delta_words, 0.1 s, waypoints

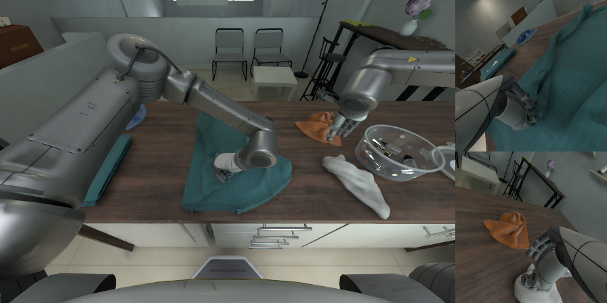R 395 385 422, 0 100 0, 79 0 62, 40, tips 14 23 134, 25 78 135, 6 79 135, -11 79 131. L -6 500 317, 0 100 0, 93 0 -36, 0, tips 17 -41 134, 26 -54 136, 6 -54 135, -11 -51 131. Base. Head 0 49. Camera 1377, 0 75 66, 100 0 0

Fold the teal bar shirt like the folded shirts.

R right 0 ccw 1 open 1t500500500m500500500r500500500 L right 2 tipaway 0t506460478i492524487m499513493r500500500 B500500500 E504498
